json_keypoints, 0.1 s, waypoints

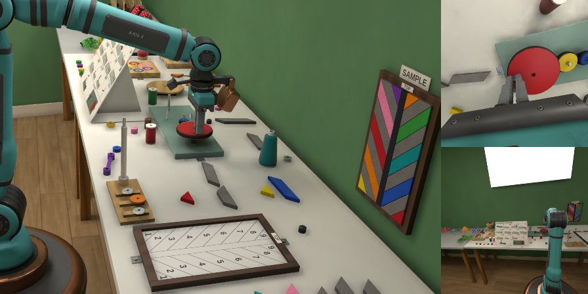R 576 -243 81, 0 0 -100, 31 95 0, 7. Base. Camera -290 -1436 690, 57 71 -41, 80 -59 8
{"arm": {"points": [575.3, -242.8, 201.1, 571.5, -255.5, 81.1, 580.0, -229.8, 81.1]}, "base": [0.0, 0.0, 0.000]}

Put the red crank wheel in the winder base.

{"arm": {"points": [575.6, -242.6, 192.7, 572.7, -251.7, 72.7, 579.0, -232.7, 72.8]}, "base": [-0.3, -0.6, 0.000]}
